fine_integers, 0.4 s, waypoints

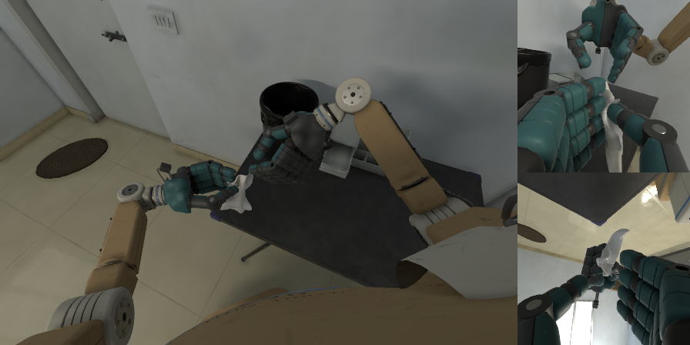R 441 -176 1004, 9 74 -67, -99 12 0, 44, tips 0 -36 180, 43 33 184, 14 33 184, -14 33 184, -43 33 184. L 450 -69 933, -21 -98 5, -96 22 15, 0, tips 0 18 181, 43 -8 184, 14 -8 184, -14 -8 184, -43 -8 184. Camera 88 -28 1488, 55 -20 -81, -35 -94 0
44059,-17552,100411,-16058,18023,7146,4374,0,-3632,18047,4273,3322,18373,1424,3322,18373,-1424,3322,18373,-4273,3322,18373,45045,-6924,93322,10934,-11694,9546,0,0,1808,18092,4273,-766,18432,1424,-773,18434,-1424,-773,18434,-4273,-760,18429

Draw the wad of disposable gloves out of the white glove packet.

44143,-16901,100114,-16373,18201,6978,3850,0,-3332,18047,4273,3122,18373,1424,3122,18373,-1424,3122,18373,-4273,3122,18373,45059,-6800,93404,11276,-12008,9363,12,0,-1158,16611,4273,532,17854,1424,528,17856,-1424,527,17856,-4273,535,17853
